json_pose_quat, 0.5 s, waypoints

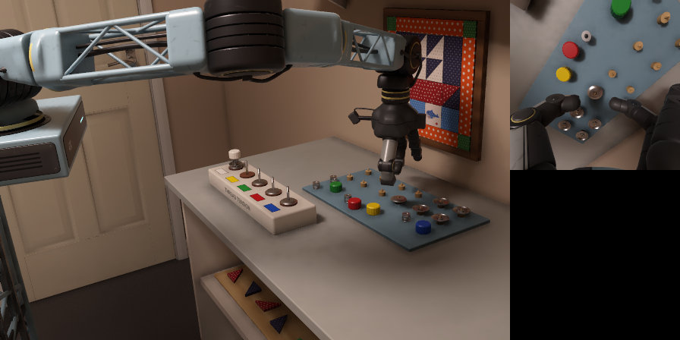R 847 9 72, -1 1 -100, 60 80 0, 46, tips 0 -36 158, 30 124 158, 0 33 160, -30 124 158. Base. Camera 351 -1066 541, 15 93 -35, 98 -19 -8
{"arm": {"position": [0.847, 0.009, 0.072], "rotation": [0.008, -0.319, -0.948, 0.000], "gripper": 0.046, "thumb": [0.000, -0.036, 0.158], "index": [0.030, 0.124, 0.158], "middle": [0.000, 0.033, 0.160], "ring": [-0.030, 0.124, 0.158]}, "base": [0.000, 0.000, 0.000]}

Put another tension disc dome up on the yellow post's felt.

{"arm": {"position": [0.858, 0.004, 0.052], "rotation": [0.000, -0.312, -0.950, -0.002], "thumb": [0.000, -0.035, 0.158], "middle": [0.000, 0.034, 0.160]}}
